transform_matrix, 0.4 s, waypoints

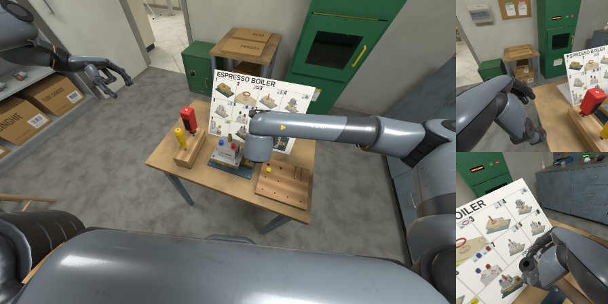R 540 -76 973, 67 36 -65, 33 -93 -18, 13, tips 17 25 124, 25 64 125, 6 45 64, -14 43 56. L 578 435 1112, -10 -49 -87, -98 21 0, 61, tips 17 -8 124, 27 -85 125, 6 -86 124, -13 -40 67. Base. Head 5 56. Camera 123 8 1434, 56 5 -83, 9 -100 0
right matrix: 0.665 0.331 0.670 0.540 0.097 -0.927 0.362 -0.076 0.741 -0.176 -0.648 0.973; gripper: 0.013; thumb: 0.017 0.025 0.124; index: 0.025 0.064 0.125; middle: 0.006 0.045 0.064; ring: -0.014 0.043 0.056
left matrix: -0.179 -0.979 -0.102 0.578 -0.846 0.206 -0.491 0.435 0.502 -0.002 -0.865 1.112; gripper: 0.061; thumb: 0.017 -0.008 0.124; index: 0.027 -0.085 0.125; middle: 0.006 -0.086 0.124; ring: -0.013 -0.040 0.067
base: 0.000 0.000 0.000
head: 0.093 0.977

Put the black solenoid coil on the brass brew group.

right matrix: 0.656 0.414 0.631 0.461 0.157 -0.893 0.422 -0.058 0.738 -0.177 -0.650 0.964; gripper: 0.000; thumb: 0.020 0.041 0.119; index: 0.024 0.048 0.120
left matrix: -0.180 -0.979 -0.101 0.577 -0.847 0.206 -0.491 0.434 0.501 -0.003 -0.866 1.114; thumb: 0.017 -0.008 0.123; ring: -0.013 -0.041 0.066
